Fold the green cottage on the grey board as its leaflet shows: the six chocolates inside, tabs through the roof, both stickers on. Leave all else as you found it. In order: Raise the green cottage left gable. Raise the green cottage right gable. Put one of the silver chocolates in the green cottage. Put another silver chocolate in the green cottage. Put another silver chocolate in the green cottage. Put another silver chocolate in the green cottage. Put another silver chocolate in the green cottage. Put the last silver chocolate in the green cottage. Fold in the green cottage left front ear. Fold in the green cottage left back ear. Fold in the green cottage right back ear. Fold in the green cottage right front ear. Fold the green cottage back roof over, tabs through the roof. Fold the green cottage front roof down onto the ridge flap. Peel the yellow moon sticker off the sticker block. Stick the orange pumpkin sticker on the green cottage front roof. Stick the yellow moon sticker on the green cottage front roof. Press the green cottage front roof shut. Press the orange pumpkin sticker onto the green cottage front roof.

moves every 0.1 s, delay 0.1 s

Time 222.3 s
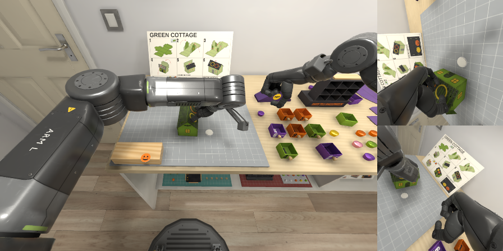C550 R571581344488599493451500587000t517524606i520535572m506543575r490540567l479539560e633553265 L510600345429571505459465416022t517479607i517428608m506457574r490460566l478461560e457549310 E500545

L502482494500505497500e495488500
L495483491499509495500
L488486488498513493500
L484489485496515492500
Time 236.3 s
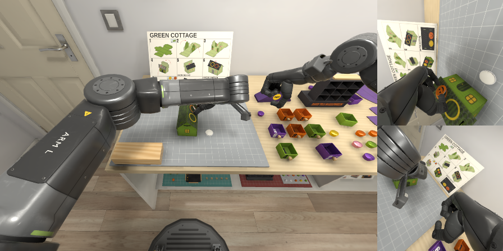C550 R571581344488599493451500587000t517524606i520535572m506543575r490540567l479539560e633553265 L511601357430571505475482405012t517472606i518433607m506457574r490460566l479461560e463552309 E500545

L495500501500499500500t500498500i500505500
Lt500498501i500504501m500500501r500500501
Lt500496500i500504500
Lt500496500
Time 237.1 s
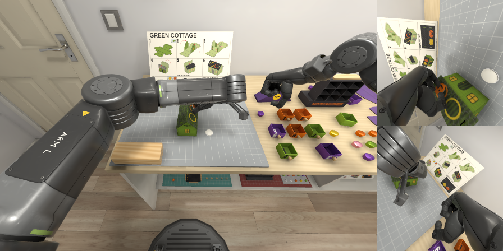C550 R571581344488599493451500587000t517524606i520535572m506543575r490540567l479539560e633553265 L509602358429571504476482404005t517468607i518439608m506457574r490460566l479461560e462552310 E500545

L499503499t500501500i500501500m500499500r500500499l499500500
L499503499t500498499i500502499m500500499l500500499
Lt500496498i500502499m500500497r500499498l500499498
Lt501496498r500500497l501499497
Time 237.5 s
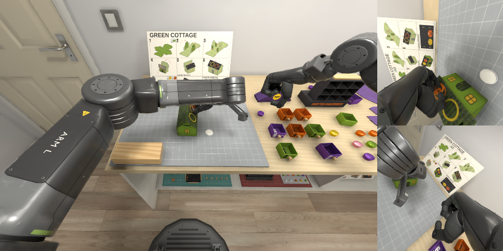C550 R571581344488599493451500587000t517524606i520535572m506543575r490540567l479539560e633553265 L509602358429571504476482404003t517468606i519442606m507456573r490460565l479461558e462552310 E500545

Lt501496499i500503500
Lt501498500i500501501m500500497r500500497l501500498
Lt501499500i500500502m500500497r500500497l500500498
L499498499t501500500i499497502m500500498r500500498
L500495499t500506502i499491502m500500502r500500502l500500501
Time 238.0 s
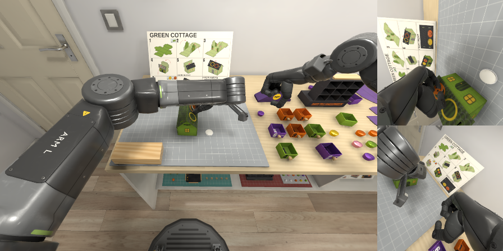C550 R571581344488599493451500587000t517524606i520535572m506543575r490540567l479539560e633553265 L509602358429571504476482404001t517466606i519444606m507456568r490460560l479460555e462552310 E500545

L503491499t499512501i498484502m500500505r500500504
L508487498t499512501i498485501r500500504
L512482497t499509501m500500505r500499503l500500502
L514476498t499504499r500500502
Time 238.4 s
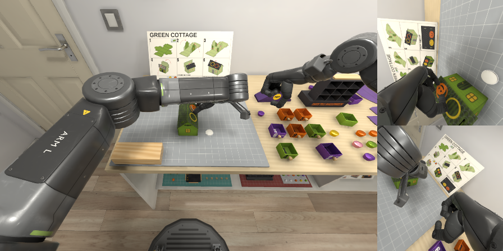C550 R571581344488599493451500587000t517524606i520535572m506543575r490540567l479539560e633552265 L512599357430571504476482405020t517478607i517428608m507457572r490460564l479460556e465550309 E500545

L515467498i500499499r500500502l500500502
L515458498t500501499l500500502
L514454498
L511457498e516476491
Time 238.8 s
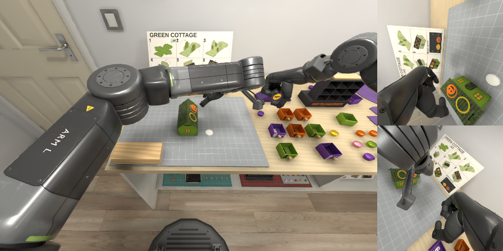C550 R571581344488599493451500587000t517524606i520535572m506543575r490540567l479539560e633552265 L518585357430571504476482404024t516480606i516426607m507457575r490460566l478460559e472542306 E500545

L507468498
L503484498
hold
hold
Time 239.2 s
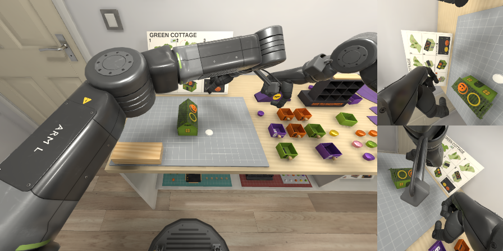C550 R571581344488599493451500587000t517524606i520535572m506543575r490540567l479539560e632552265 L521574357430571504476482404024t516481607i517426607m507457575r490460566l478460559e475537305 E500545

hold
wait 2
L498498498
hold
hold
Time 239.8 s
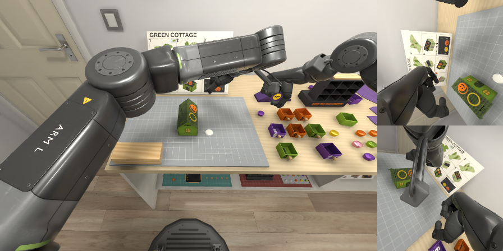C550 R571581344488599493451500587000t517524606i520535572m506543575r490540567l479539560e633552265 L521574356429571504476482404024t516481607i517426607m507457575r490460566l478460559e474537305 E500545

hold
R489498498501504499500t501506500i501516529 L494487505t500501500i500499500
R477499498501509498500t501500500i498532535 L488474512
R463507497501513497500t500494500i498536528 L478465518
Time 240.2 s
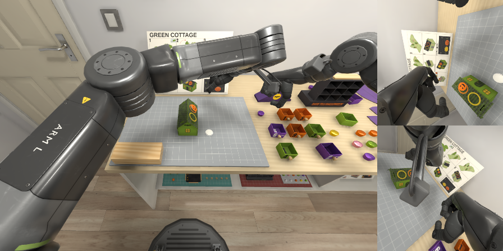C550 R568581344488599494454500589000t517527607i521540587m506543575r490540567l479539560e631552267 L520571358429571504476482405025t517481607i517426607m507457575r490460566l478460559e474535305 E500545

R455517497501515496500t499491501i496528511 L470464521500501499500i500499500
R451525497502516495500t499494500i497514503 L465465519500503497500e474478502
R453528497502515496500 L466469514500505494500e465475501
R454530496501515496500 L471476508501507489500
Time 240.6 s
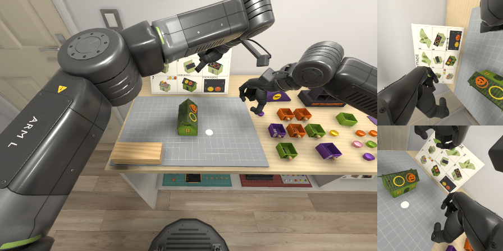C550 R551589344493600498474500596025t516519607i517574608m506543575r490540567l479539560e624554279 L508558366431573506473482405026t517481607i516425607m507457575r490460566l478460559e463527305 E500545

R456531496501514496500t500499500 L477483502501510485500
R457533497501514496500e463512536 L481487500501511484500
R460535498501513497500e462514532 L482489499501510484500
R468534498500510498500 L483490498501510483500
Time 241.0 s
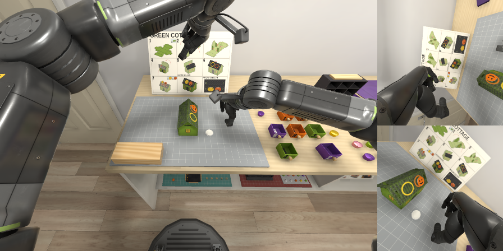C550 R534602343498600500493500600026t516518607i516575608m506543575r490540567l479539560e610559293 L500552368449584515458491410026t517481607i516424607m507457575r490460566l478460559e443526306 E500545

R477531498500506499500 L484490497501510482500
R488519498 L484492496500509482500
L484492496500509483500
L485493495500508483500
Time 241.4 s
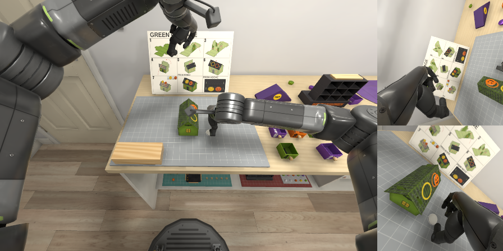C550 R526613342499600500501500600026t517518607i516575608m506543575r490540567l479539560e604564297 L495548368474594521445504416026t517481607i516424607m507457575r490460566l478460559e426532305 E500545

L486494495500508482500
L485495495499507482500
L485495495499507482500
L485495495499507481500
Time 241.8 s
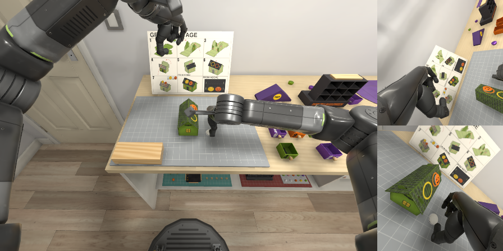C550 R526613342499600500501500600026t516518607i516575608m506543575r490540567l479539560e604564297 L490546366500597523439518423026t517481607i516424607m507457575r490460566l478460559e413540302 E500545

L486496495499506481500
L486497494498505481500
L487497493497505481500
L487497493497505481500
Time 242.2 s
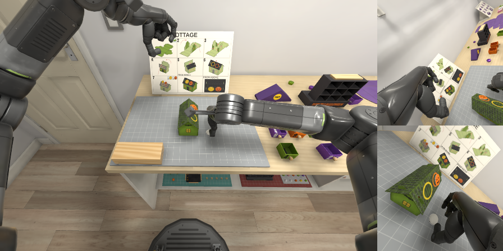C550 R526613342499600500501500600026t516518607i516575608m506543575r490540567l479539560e604564297 L485545364531593519440535428026t517481607i516424607m507457575r490460566l478460559e403550297 E500545

L487497493497504481500
L487498492496503481500
L488499491496503481500
L488499491495502481500
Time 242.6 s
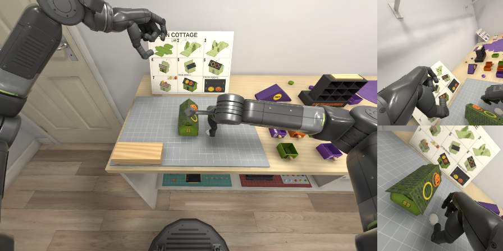C550 R526613342499600500501500600026t516518607i516575608m506543575r490540567l479539560e604564297 L481544361553584513447545429026t517481607i516424607m507457575r490460566l478460559e396560291 E500545

L488500491495502481500
L489500490494501481500
L489500490493500482500
L490500490492500482500
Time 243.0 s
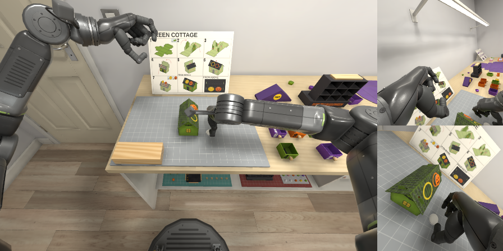C550 R526613342499600500501500600026t516518607i516575608m506543575r490540567l479539560e604564297 L477543357576565506460553425026t517481607i516424607m507457575r490460566l478460559e391569285 E500545

L490501489492500482500
L491502489491499482500
L491501488491498484500
L492501488491498486500e489509481
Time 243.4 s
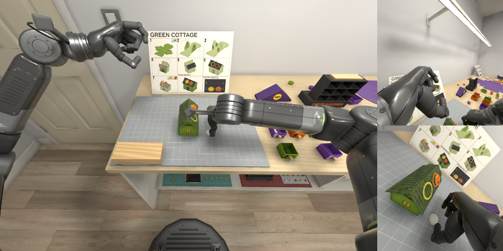C550 R527613342499600500501500600026t516518607i516575608m506543575r490540567l479539560e604564297 L473544353588547501473552419026t517481607i516424607m507457575r490460566l478460559e388577278 E500545

L493501489492498488500
L496500493495499493500
hold
L501499499
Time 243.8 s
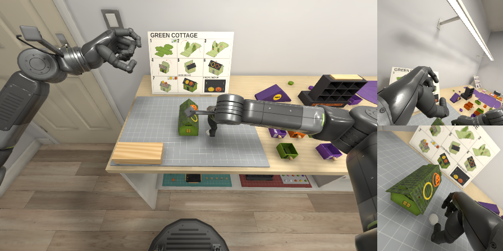C550 R527613343499600500501500600026t516518607i516575608m506543575r490540567l479539560e604564297 L471544350594534499482547414026t517481607i516424607m507457575r490460566l478460559e385579273 E500545

L502499499500500500500
hold
L501499498
hold
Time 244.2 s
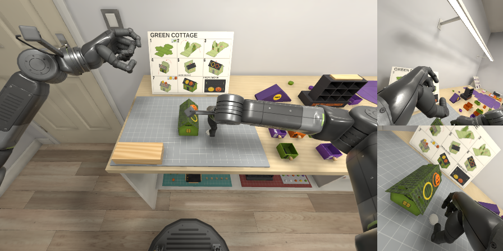C550 R526613343499600500501500600026t516518607i516575608m506543575r490540567l479539560e604564297 L471544350594534499482547414026t517481607i516424607m507457575r490460566l478460559e385579273 E500545

hold
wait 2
R502506499
R502512499
R501517499
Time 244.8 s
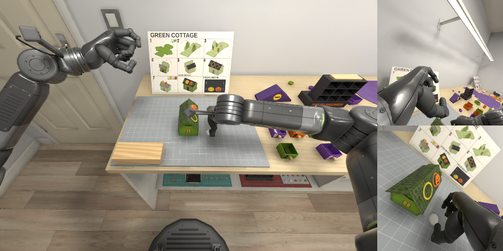C550 R527615343499600500501500600026t516518607i516575608m506543575r490540567l479539560e604565297 L471544350594534499482547414026t517481607i516424607m507457575r490460566l478460559e385579273 E500545

R500516500
R501515499
R501512499
R501508499
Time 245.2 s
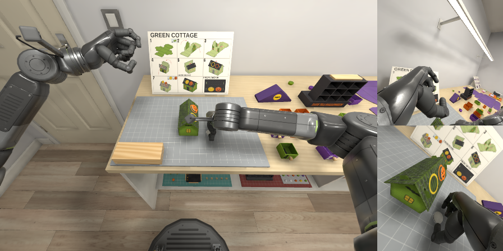C550 R527621343499600500501500600026t516518607i516575608m506543575r490540567l479539560e604569296 L471544350594534499482547414026t517481607i516424607m507457575r490460566l478460559e385579273 E500545

hold
hold
hold
Rt500505499i500495500
hold
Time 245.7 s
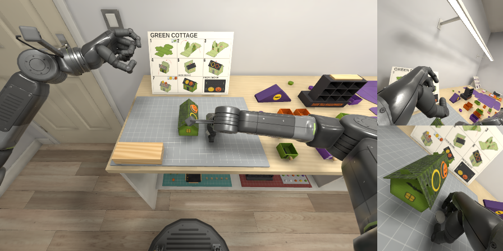C550 R527623343499600500501500600025t516519607i516575607m506543575r490540567l479539560e604569296 L471544350594534499482547414026t517481607i516424607m507457575r490460566l478460559e385579273 E500545

Rt500505500
Ri500495500
hold
Rt500499500i500495500
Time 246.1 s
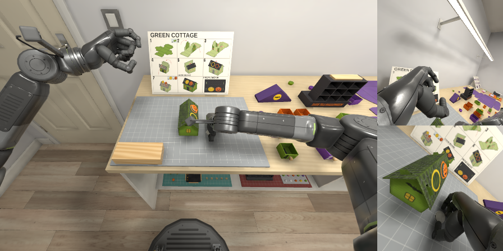C550 R527623343499600500501500600018t516524606i517570607m506543575r490540567l479539560e604569296 L471544350594534499482547414026t517481607i516424607m507457575r490460566l478460559e385579273 E500545

Rt500495500i501495501
hold
Ri501495500
Ri500495500
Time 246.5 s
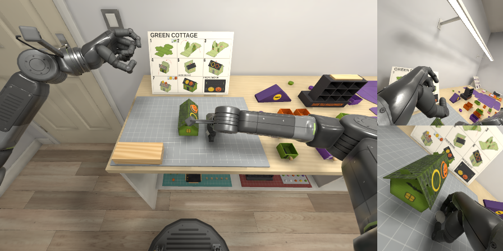C550 R527623343499600500501500600020t516520606i518566608m506543575r490540567l479539560e604569296 L471544350594534499482547414026t517481607i516424607m507457575r490460566l478460559e385579273 E500545

Ri500495500
Ri500495500
Ri501495500
Ri500497500
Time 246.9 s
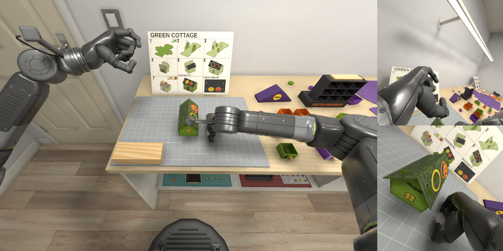C550 R527623343499600500501500600019t516518607i518561608m506543574r490540567l479539560e604569296 L471544350594534499482547414026t517481607i516424607m507457575r490460566l478460559e385579273 E500545

Rt500503499i500498499m500501499r500500499l500500499
Rt500505499i500497498m501500497r500500497l500500497
hold
R501499499m500500497r500500497
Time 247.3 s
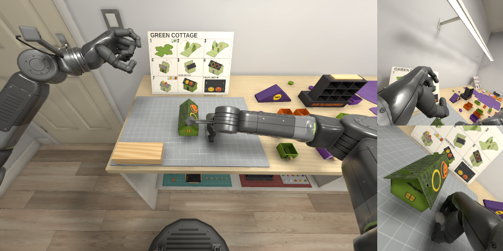C550 R527623343499600500500500600018t517520607i518562608m507543572r490540564l479539557e604569296 L471544350594534499482547414026t517481607i516424607m507457575r490460566l478460559e385579273 E500545

R501499500i501495498m500500497r500500497l501500497
R501498500m500500497r500500497
R501496500
R501494500m500500497r500500497l500501498
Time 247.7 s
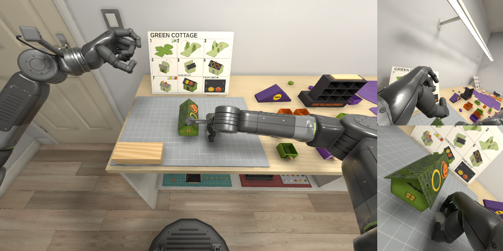C550 R527622343499600500501500600017t517521607i518563608m507543569r490540561l479539555e604569296 L471544350594534499482547414026t517481607i516424607m507457575r490460566l478460559e385579273 E500545

R500489500500501501500e500492502
R499483500499502504500
R499479501496503508500m500501498r500501499l500501499
R499476502494504513500
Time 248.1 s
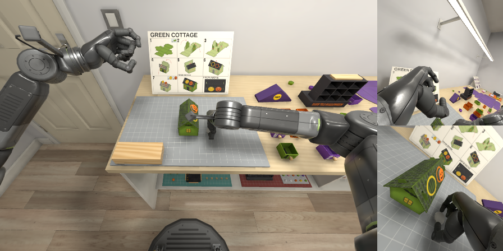C550 R526616343494600498503503600017t517521607i518563608m506543566r490540559l479540553e605566296 L471544350594534499482547414026t517481607i516424607m507457575r490460566l478460559e385579273 E500545

R498477502493505515500
R498477502493505516500r499501499
R497478502492505517500
R497478503492505518500
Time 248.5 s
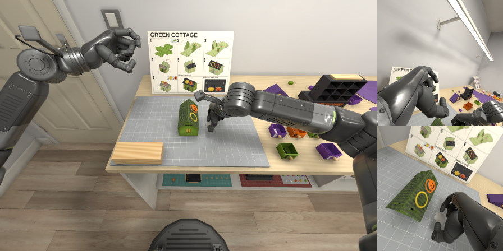C550 R524607344472595488508514599018t517521607i518563608m506544565r490541558l479541553e609565293 L471544350594534499482547414026t517481607i516424607m507457575r490460566l478460559e385579273 E500545

R496478502492506518500
R497478502492506517500
R496479502492505517500e506500495
R496480502493505517500e506500495
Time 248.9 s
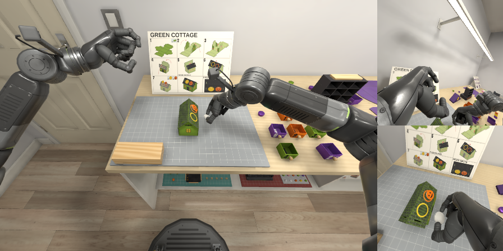C550 R521598345448583481510528595018t517521607i518563608m506544565r490541558l478541552e612565291 L471544350594534499482547414026t517481607i516424607m507457575r490460566l478460559e385579273 E500545

R496480502493506517500e506501495
R496481502492506517500
R495481502492505517500
R495481502493505517500
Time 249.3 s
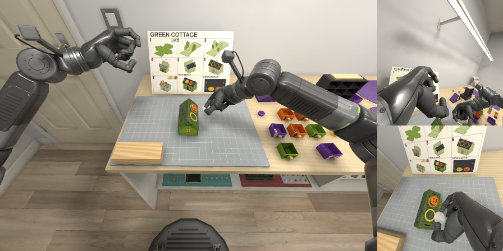C550 R518590346428566478510541591018t517521607i518563608m506544565r490541558l478541552e614566289 L471544350594534499482547414026t517481607i516424607m507457575r490460566l478460559e385579273 E500545

R495481501493505517500
R495482502492506517500
R494482502492506517500
R494482501492506517500
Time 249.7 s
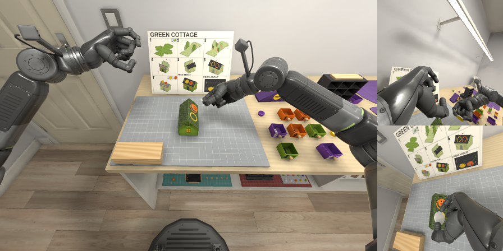C550 R515582347413545478506552585018t517521607i518563608m507544565r490541558l478541552e615569287 L471543350594534499482547414026t517481607i516424607m507457575r490460566l478460559e385579273 E500545

R494482501492505517500
R494482501493505517500
R493482501493505517500
R493483500492506517500
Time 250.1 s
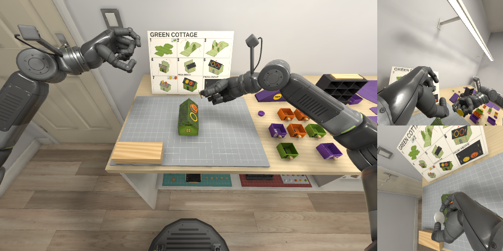C550 R512573348404521482498561579018t517521607i518563608m506544565r490541558l478541552e615573286 L471543350594534499482547414026t517481607i516424607m507457575r490460566l478460559e385579273 E500545

R493483500492506517500
R493483500493505517500
R493483501493505517500e499508497
R493483501492505517500
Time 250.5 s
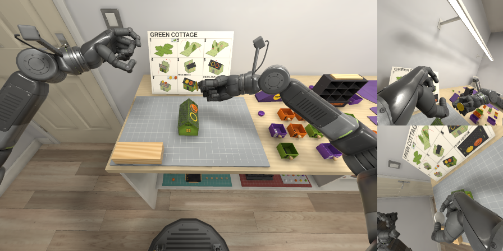C550 R509565349401493490487569571018t517521607i518563608m507544565r490541558l478541552e615577285 L471544350594534499482547414026t517481607i516424607m507457575r490460566l478460559e385579273 E500545

R493483500492506517500
R493484500492506517500
R493485500494505515500
R493485500495504512500
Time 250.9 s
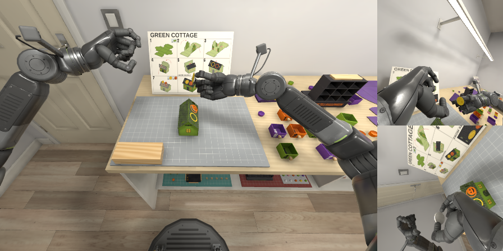C550 R506559350404472498478572566018t517521607i518563608m507544565r490541558l478541552e613580285 L471544350594534499482547414026t517481607i516424607m507457575r490460566l478460559e385579273 E500545

R495488500497502508500
hold
hold
R501499499
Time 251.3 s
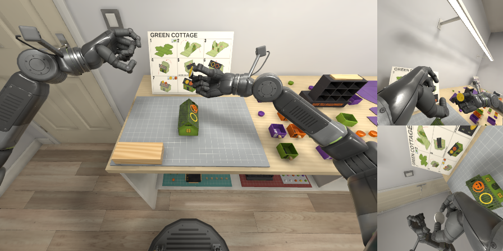C550 R505556350406465500474572564018t517521607i518563608m507544565r490541558l478541552e612581285 L471544350594534499482547414026t517481607i516424607m507457575r490460566l478460559e385579273 E500545

hold
L502499499t499502500i499498500
L511502499
Rt498502498m500500499r500501499 L521506498
L528508498t500501500
L529508498
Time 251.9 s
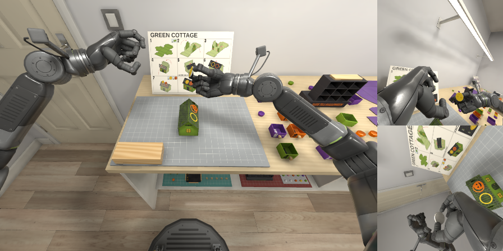C550 R505556350406465500474572564018t516521607i518563608m507544565r490542558l478541552e612581285 L476546350594534499482547414028t516483607i516423607m507457575r490460566l478460559e387580275 E500545

L529509498
L529509498
L529509498
L529508499
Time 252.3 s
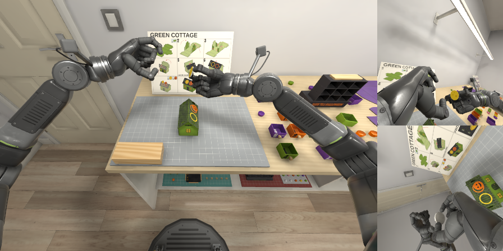C550 R505556350406465500474572564018t515521607i518563608m507544564r490542557l478541552e612581285 L488550350594534499482547414029t516483607i516423607m507457575r490460566l478460559e390580280 E500545

L529509499e510498512
L529509498
L526508498
L522506498
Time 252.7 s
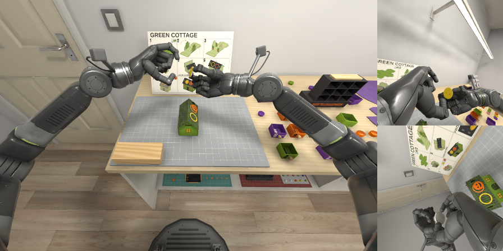C550 R505556350406465500474572564018t515521607i518563608m507544564r490542557l478541552e612581285 L500554349594534499482547414029t516483607i516423607m507457575r490460566l478460559e395581284 E500545

L513503498
hold
Rt501502499
hold
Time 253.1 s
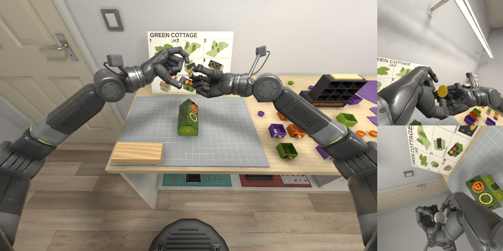C550 R505556350406465500474572564018t515521607i518563608m507544564r490542557l478541552e612581285 L505555349594534499482547414029t516483607i516423607m507457575r490460566l478460559e397581286 E500545

hold
hold
hold
L501499500
hold
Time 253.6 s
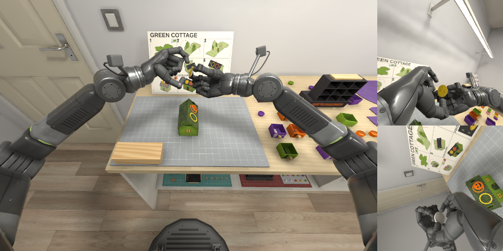C550 R505556350406465500474572564018t516521607i518563608m507544564r490542557l478541552e612581285 L504555349594534499482547414029t516483607i516423607m507457575r490460566l478460559e397581286 E500545

hold
hold
L504499498
L507500499
L509501499
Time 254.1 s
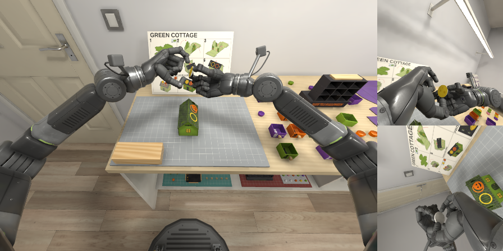C550 R505556350406465500474572564018t516521607i518563608m507544564r490542557l478541552e612581285 L506555349594534499482547414029t516483607i516423607m507457575r490460566l478460559e398582287 E500545

L509501499
hold
L502500499
hold
